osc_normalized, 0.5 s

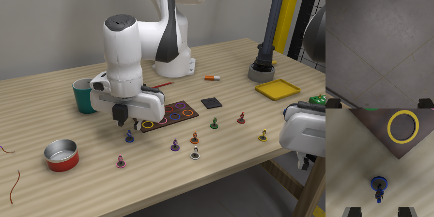R 544 -331 59, 0 0 -100, -3 100 0, 38. L 648 134 148, 0 0 -100, 0 100 0, 80. Camera 1080 -36 508, -79 -28 -55, -34 94 0

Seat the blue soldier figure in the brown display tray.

[-0.007, -0.001, -0.110, 0.000, 0.000, 0.000, 0.05, -0.001, 0.002, -0.001, 0.000, 0.000, 0.000, -1.00]
